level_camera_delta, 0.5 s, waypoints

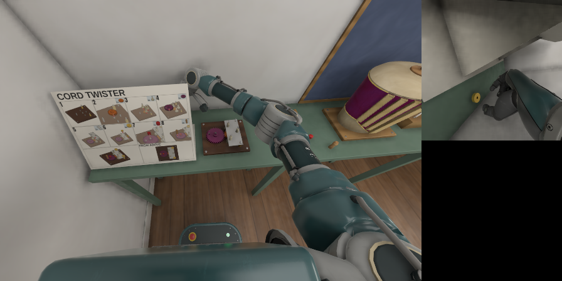R -183 524 499, -27 87 42, -85 -1 -53, 22, tips 15 21 124, 16 73 125, 6 43 75, -10 40 66, -22 39 60. Base. Camera 1361, 0 85 53, 100 0 0

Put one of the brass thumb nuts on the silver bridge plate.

R501539501501501499501t500500500i500500500m500500500r500500500l500499499 B500500500
